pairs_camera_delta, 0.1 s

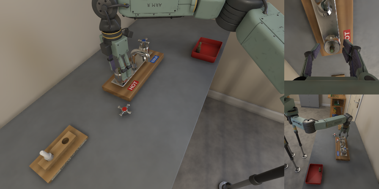R -91 -96 598, 3 64 77, 75 49 -44, 67. Base. Camera 1243, -3 -64 -77

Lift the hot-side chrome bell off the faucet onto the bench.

position x=+0 y=+8 z=+10 rotation rx=+0.0 ry=-0.1 rz=+0.0
